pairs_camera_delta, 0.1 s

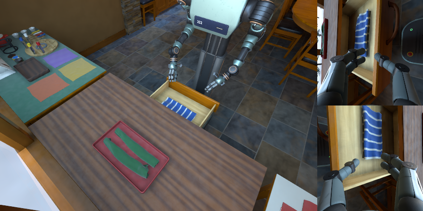R 125 -214 1325, 0 98 19, -51 16 -84, 50, tips 0 -34 146, 12 33 147, -12 33 147. L 398 -126 1275, -72 59 37, 45 -2 89, 20, tips 0 19 145, 12 -19 146, -12 -18 146. Base. Camera 1724, 0 -62 -78

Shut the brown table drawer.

R: position x=+0 y=+1 z=+0 rotation rx=+0.1 ry=+0.0 rz=+0.0 grip=-1 thumb thumb_x=+0 thumb_y=+0 thumb_z=+0 index index_x=+0 index_y=+0 index_z=+0 middle middle_x=+0 middle_y=+0 middle_z=+0 | L: position x=+15 y=-7 z=+22 rotation rx=-2.1 ry=-1.3 rz=+1.1 grip=-9 thumb thumb_x=+0 thumb_y=-5 thumb_z=+0 index index_x=+0 index_y=+5 index_z=+0 middle middle_x=+0 middle_y=+5 middle_z=+0 | base forward=+0 left=+0 turn_left=+0.0
